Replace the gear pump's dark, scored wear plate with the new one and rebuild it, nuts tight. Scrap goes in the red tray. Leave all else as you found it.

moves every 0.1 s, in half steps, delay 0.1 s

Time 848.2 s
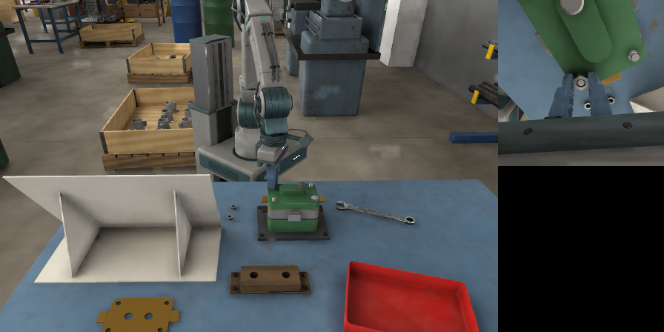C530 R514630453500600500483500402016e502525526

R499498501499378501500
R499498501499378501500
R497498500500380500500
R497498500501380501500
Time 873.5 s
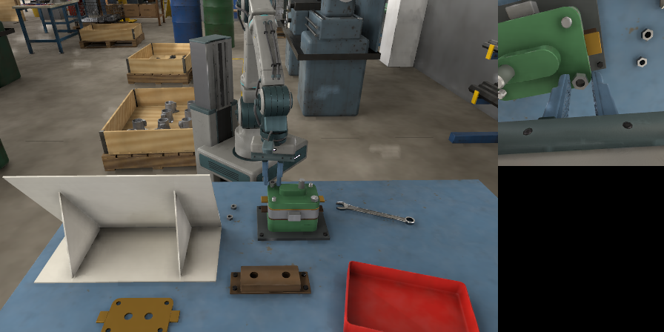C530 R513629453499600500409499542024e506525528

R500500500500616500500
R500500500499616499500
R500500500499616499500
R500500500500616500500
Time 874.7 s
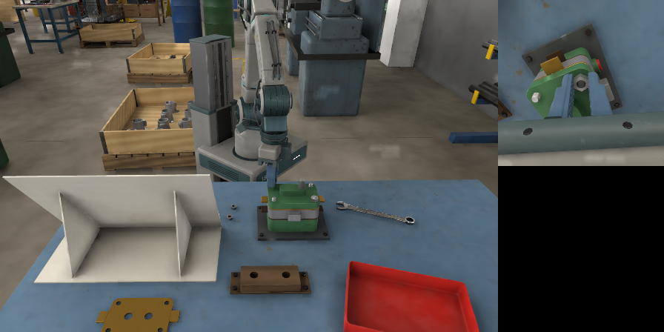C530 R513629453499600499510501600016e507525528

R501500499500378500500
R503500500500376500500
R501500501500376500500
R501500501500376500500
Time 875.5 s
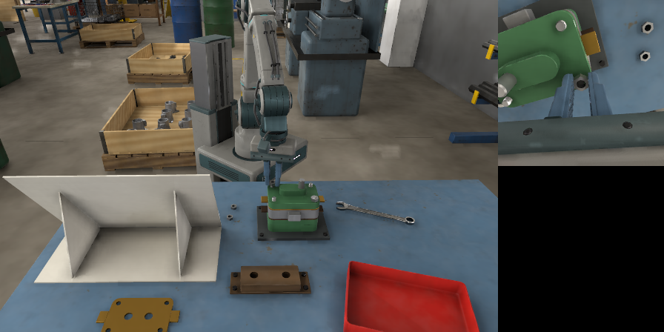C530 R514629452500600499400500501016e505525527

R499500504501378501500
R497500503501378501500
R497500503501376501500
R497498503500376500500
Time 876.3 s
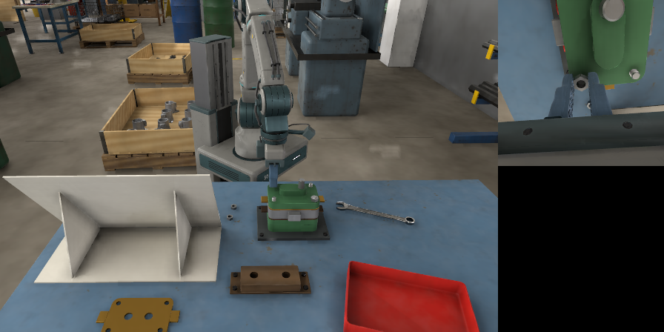C530 R514629453500600500520500402016e502525527

R496494499499378501500
R496494499499404501500
R499498499500450500500
R500500500
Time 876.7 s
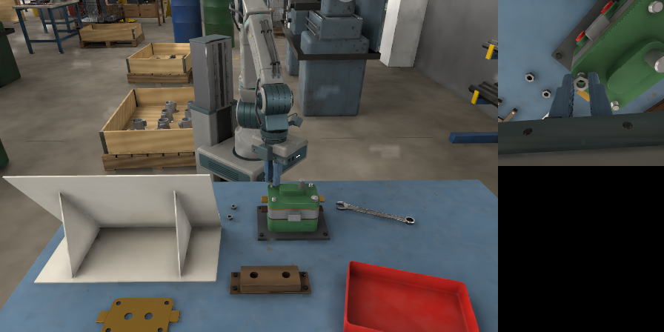C530 R513628453499600500582501443016e501525527

R500500500500498500500
hold
R501486501
R503462500
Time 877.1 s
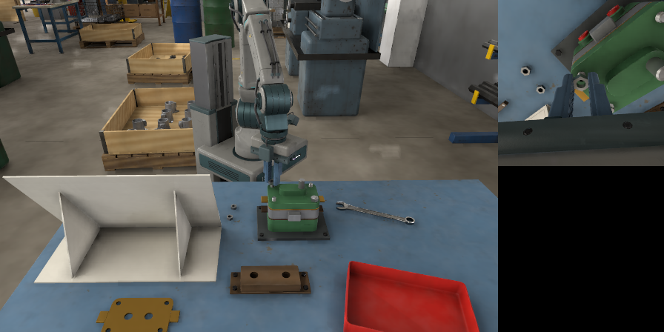C530 R513628453499600500583501444016e501525528

R516446501
R537446498
R563462495
R590486493
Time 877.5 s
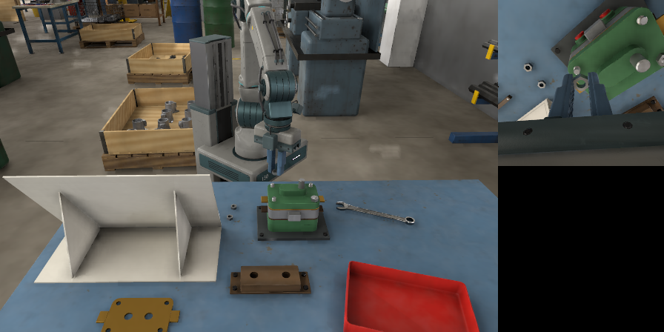C530 R519618452499600499583501444016e503524531

R603510493
R606528493500504500500
R596538495500526500500
R583544494500564500500
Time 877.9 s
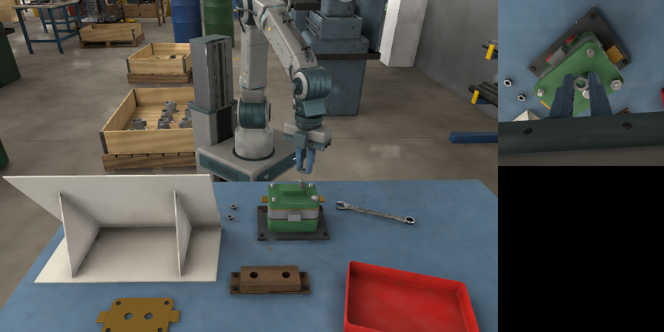C530 R539621451498600500581501442016e507527522

R569544495499594499500
R554538497499606499500
R542534498500610500500
R537532498500612500500
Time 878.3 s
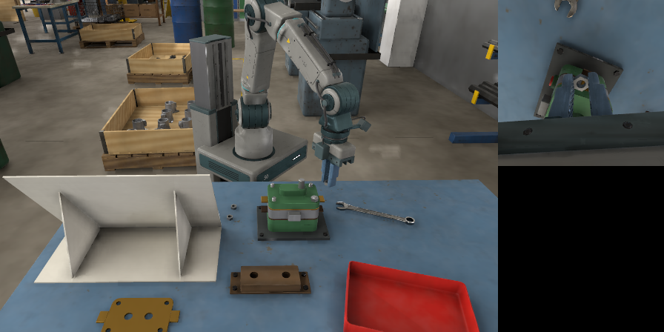C530 R553629450499600500528500404016e513530515

R532534497500612500500
R531534498500612500500
R528536499500612500500
R525538499499612501500
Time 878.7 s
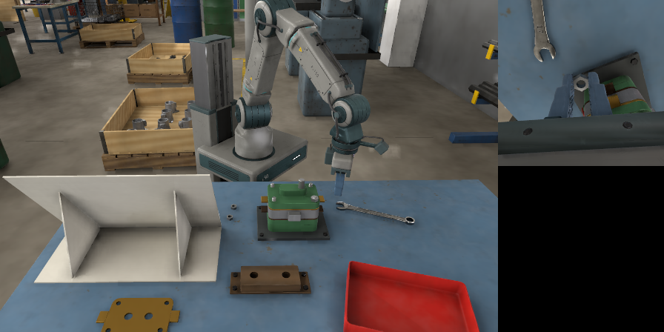C530 R560637449499600501442500419016e521533512

R524542497497612500500
R523550499499610499500
R520558499500596500500e534522480
R513562498500568500500
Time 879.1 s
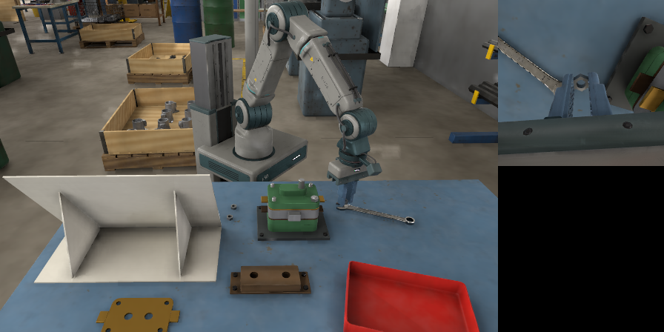C530 R565648449499600500402499481016e529536509

R507556498500540500500
R501542501
R499524501
hold
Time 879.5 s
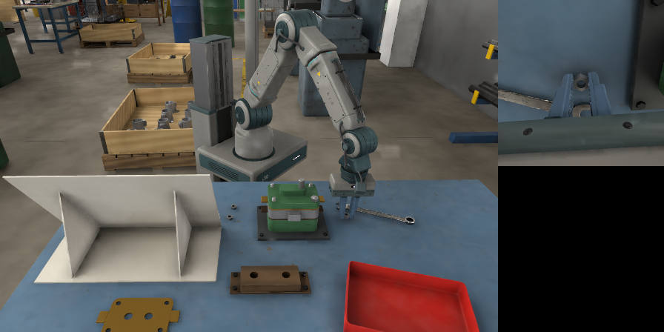C530 R566657448499600500400499499016e532540505

R500502500
hold
hold
R500502500500500500510
hold
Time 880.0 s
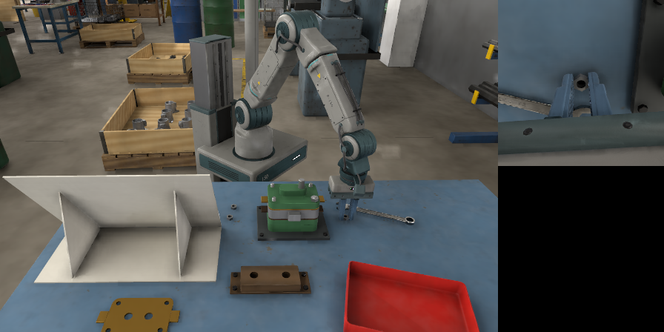C530 R566657449499600500400499499024e532540505

hold
hold
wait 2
R501476499500502500500
R497450497500508500500
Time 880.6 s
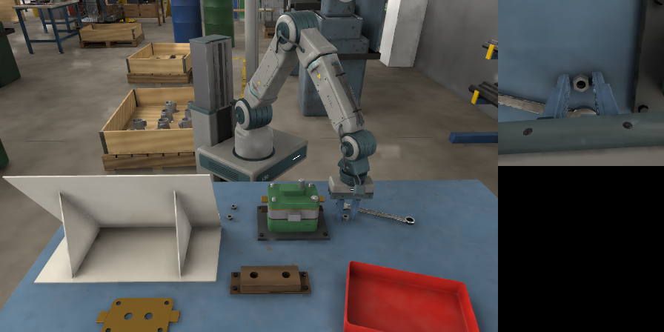C530 R566654448499600500400499500026e532539505

R484430494500538500500
R470426486500570500500
R459430479500592500500
R455440478500602500500
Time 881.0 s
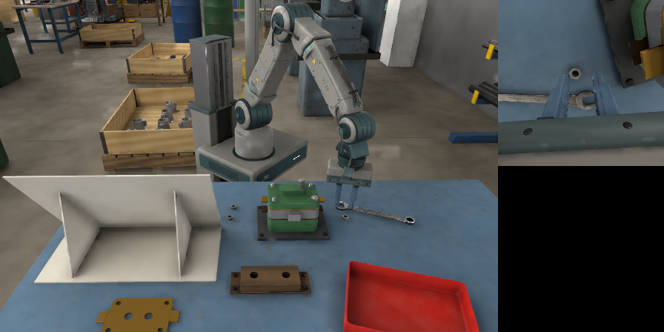C530 R561641446500600500409500541026e529534513

R452450478500604500500
R454454480500604500500
R455458478500606500500
R453460477500606500500
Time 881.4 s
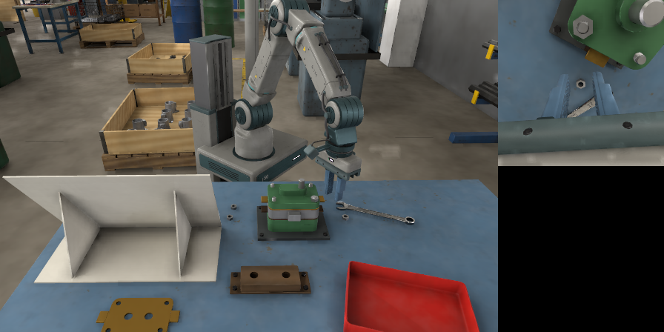C530 R550630441500600500472500596026e527532517

R453462477500606500500
R455464478499602501500
R461470481499588501500
R470478486500570500500
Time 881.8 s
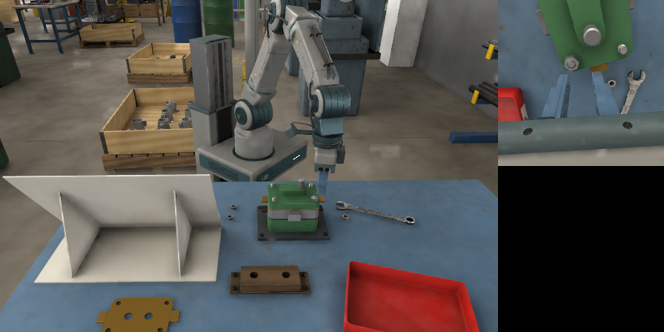C530 R542624437499600499533501595026e527531518

R483488492500540500500
R493496496500516500500
hold
hold
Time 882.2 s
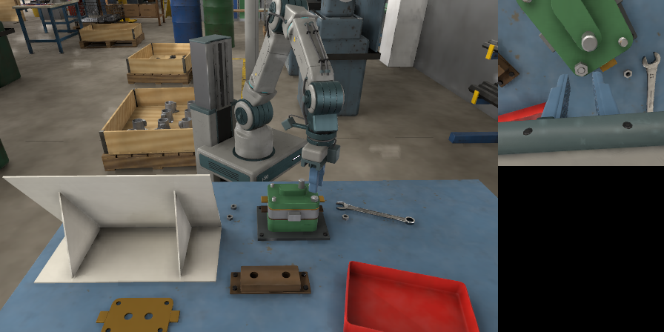C530 R539622436499600499550501587026e527531518

R500522500
R501544501501498501500
R500546500
R500532500
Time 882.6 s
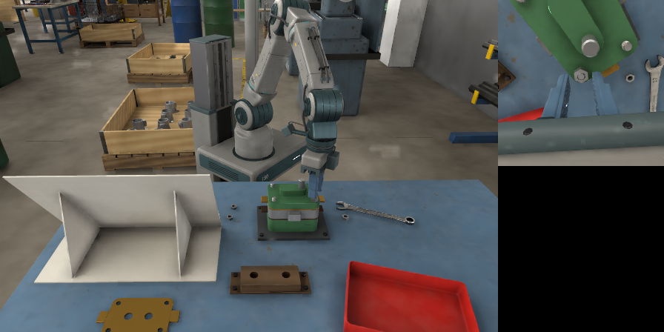C530 R539629436499600500549501587026e529533516

R499516501
hold
hold
R500500500500500500474
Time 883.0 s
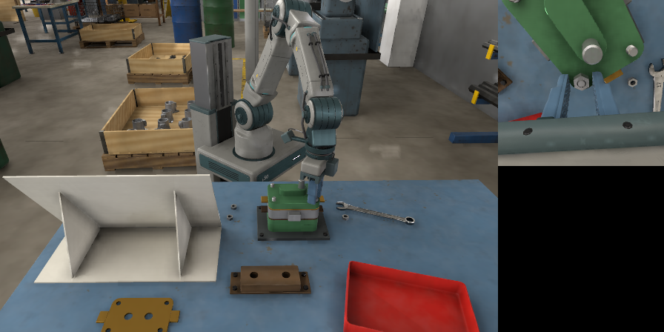C530 R539631436499600500549501587026e529533515

hold
hold
hold
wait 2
R501500499500454500500
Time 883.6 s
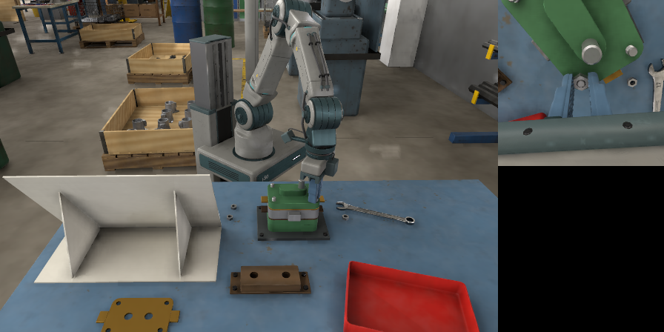C530 R539631436499600500547501588016e529533515

R501500499500410500500
R501500499500388500500
R500500500500386500500
R500500500500384500500
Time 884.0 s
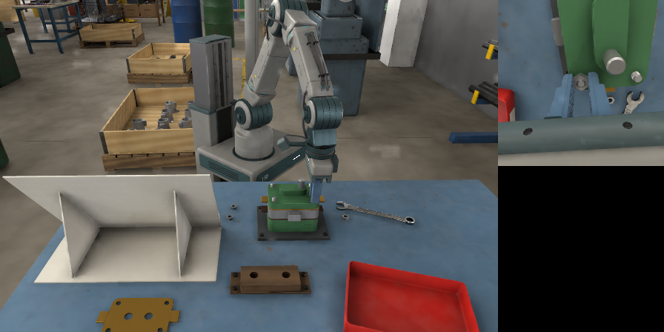C530 R539631436499600500480500598016e526533514

R500500500501386499500e471496493
R500500500501386499500
R501500501501386499500
R501500501500386500500
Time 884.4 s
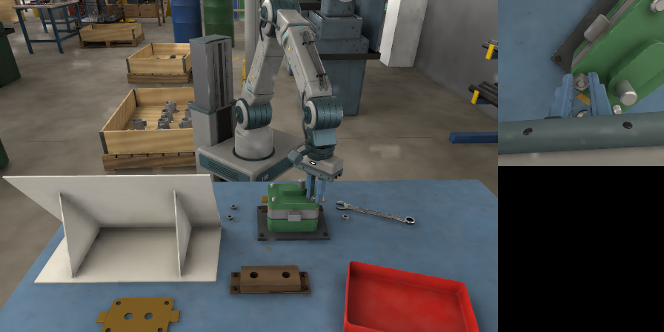C530 R539631436499600500414500552016e521532513

R500500503500386500500
R500500503500386500500
R499500501501386501500
R499500501501386501500
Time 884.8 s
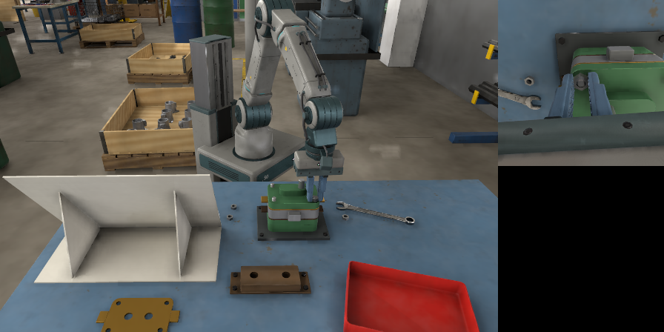C530 R540631436499600500407499463016e517532511

R499500501501386501500
R499500501500386500500
R499500501500386500500
R499500501501386501500
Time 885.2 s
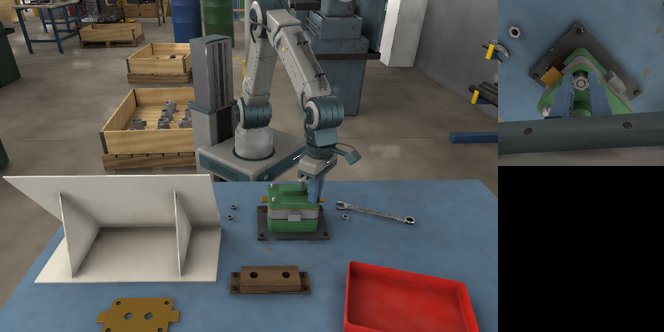C530 R540631436499600499455499411016e513532510

R499500501501386501500
R499500501500386500500
R499500501500386500500
R499500501500386500500
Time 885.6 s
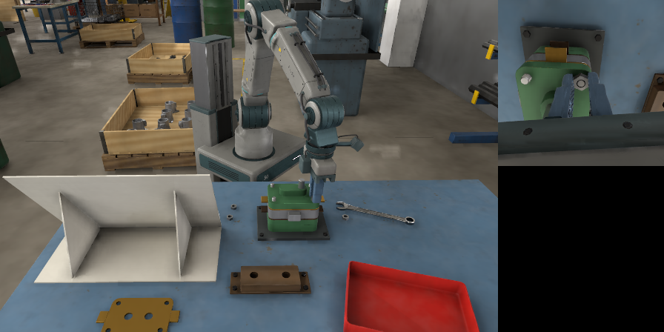C530 R540631436499600499535500406016e510532509

R497500500501386501500
R497500500501386501500e474506487
R497500500500394500500
R499500499500432500500
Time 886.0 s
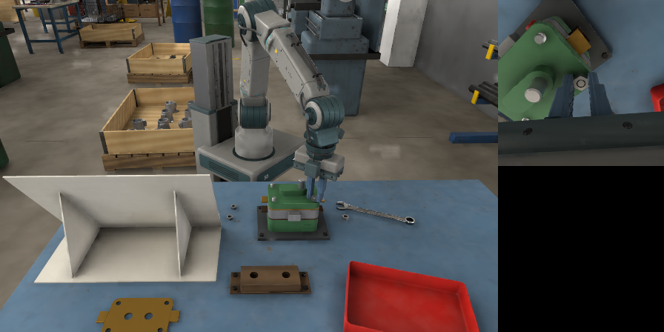C530 R540630436499600500594501466016e505533507

hold
R500500500500496500500
hold
hold
R499500499500500500510
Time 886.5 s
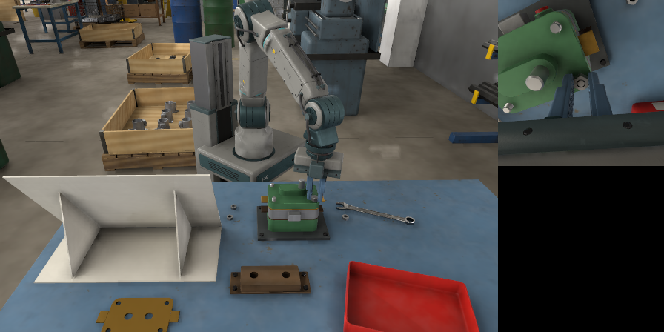C530 R540630436499600500596501471016e504533507

R499500499500500500508
hold
hold
R501500501500508500500
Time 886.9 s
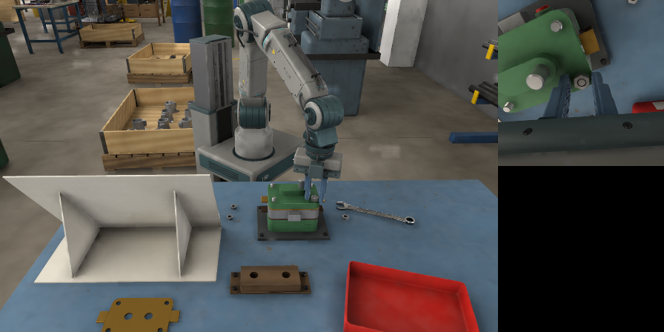C530 R539630436499600500596501471024e504533507

R500500500500550500500
R500500500500594500500
R501500501500616500500
R501500501500620500500
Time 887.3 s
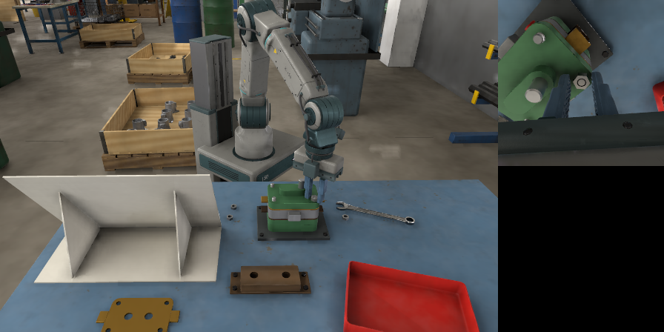C530 R539631436499600500566500425024e507533508

R500500500500620500500
R500500500500622500500
R500500500500622500500
R500500500500620500500
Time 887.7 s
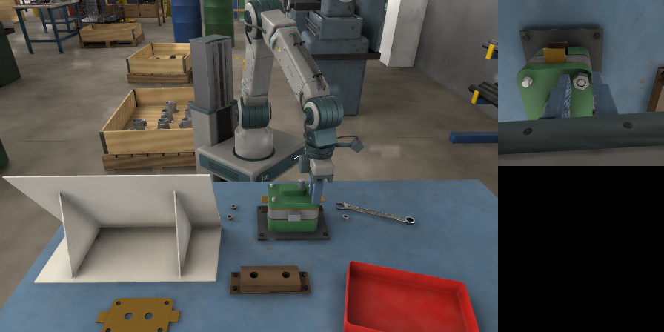C530 R539631436499600500485500401024e512532510

R500500500500620500500
R500498500500622500500
R500498500500622500500
R500500500500622500500
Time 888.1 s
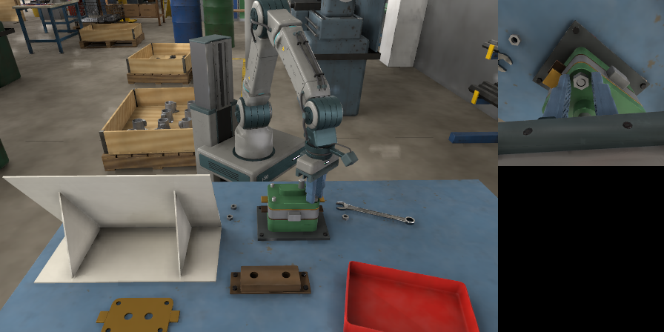C530 R539630436500600500415499448024e516532511

R500500500500620500500
R500500500500620500500
R500500500500620500500
R500500500500622500500
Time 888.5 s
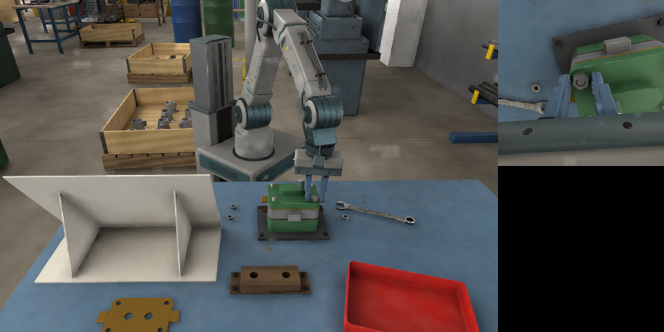C530 R539631436499600500405500532024e520532513

R500500500500622500500
R499500499500622500500e514502502
R499500499500620500500
R499500499500620500500
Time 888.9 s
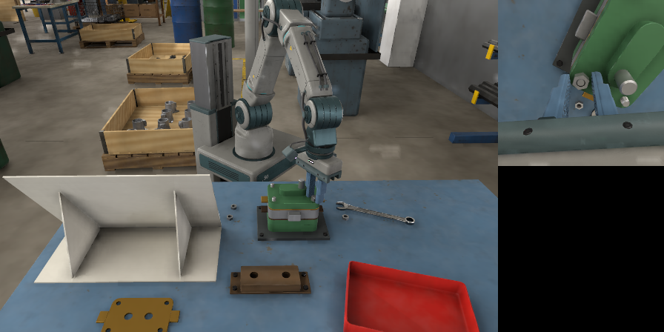C530 R539631436499600500464500593024e524532514

R501500501500620500500
R501500501500622500500
R500500500500622500500
R500500500500614500476
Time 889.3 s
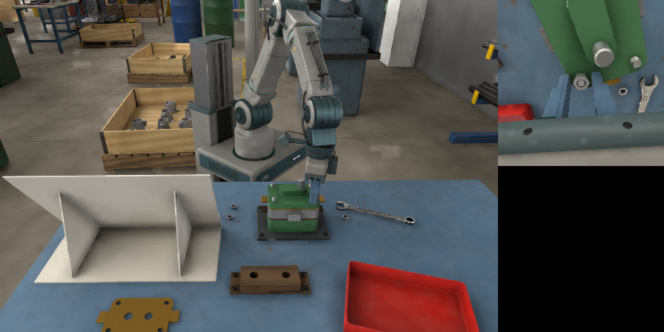C530 R539631436499600500548500588024e529533515

R500500500499572501500
R499500499499528501500
hold
R499500499500492500500
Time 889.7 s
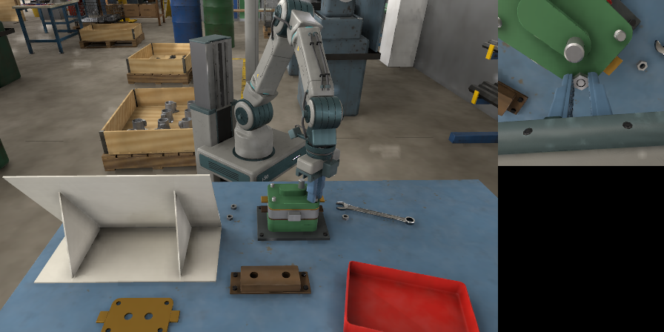C530 R540631436499600500573501568016e531534515

R499500499500452500500
R499500499500408500500
R500500500500382500500
R500500500500378500500
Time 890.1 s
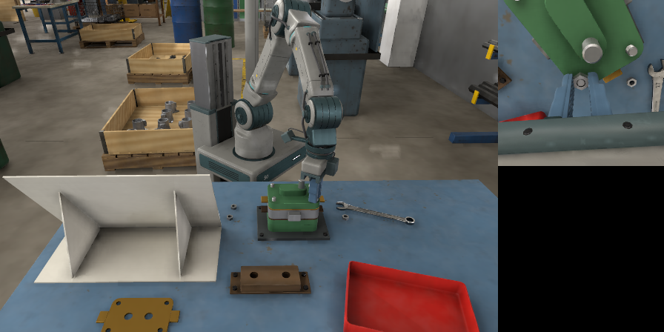C530 R540631436499600500527501596016e528533515

R500500500500378500500
R500500500500378500500
R500500500500380500500
R500500500500380500500
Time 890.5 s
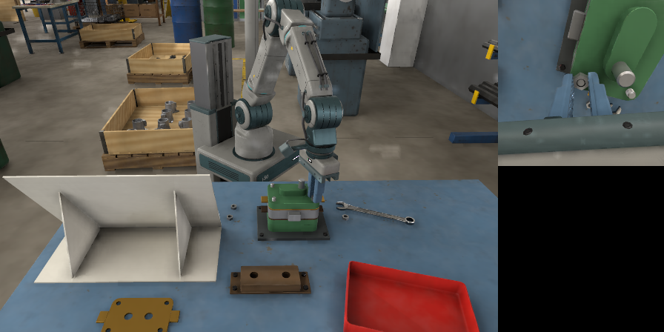C530 R540630436499600499435500576016e523532514

R500500500500378500500
R500500500501378501500
R500500500501378501500
R500500500500380500500
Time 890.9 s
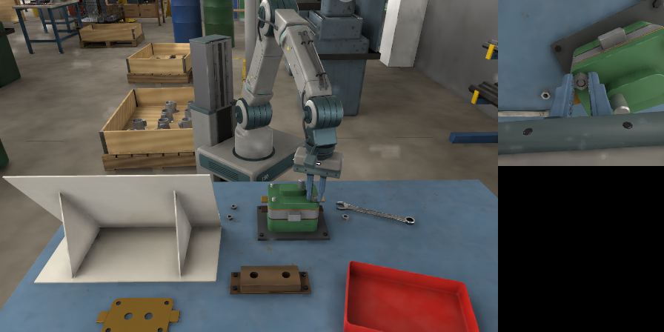C530 R540630436499600500400499499016e519532512

R499500501500380500500
R499500501500378500500
R499500501500378500500e474500490
R499500501501378501500
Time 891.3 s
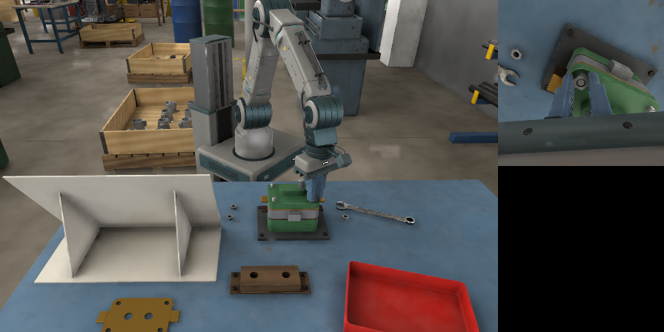C530 R540630436499600499428499430016e515532511

R499500501501380501500
R499500501500380500500
R499500501500378500500
R499500501501378501500
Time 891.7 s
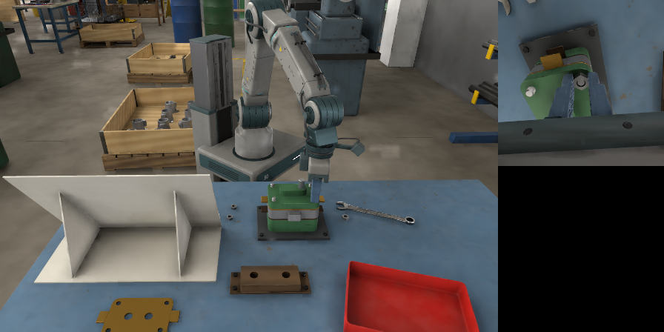C530 R540630436499600499507499400016e510532509

R499500501501380501500
R499500501501380501500
R499500501501378499500
R499500501501386499500
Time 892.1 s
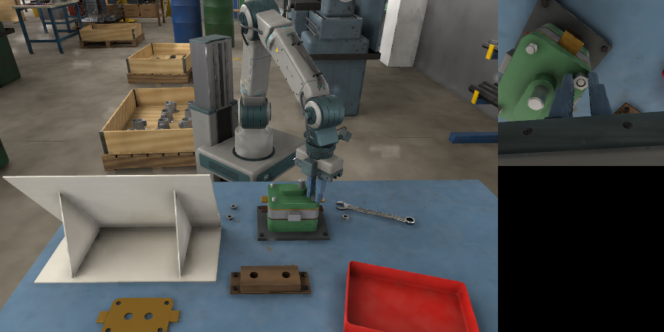C530 R539630436499600500587500450016e506533508

R499500501501428501500
R499500501501472501500
hold
R499500501500500500500
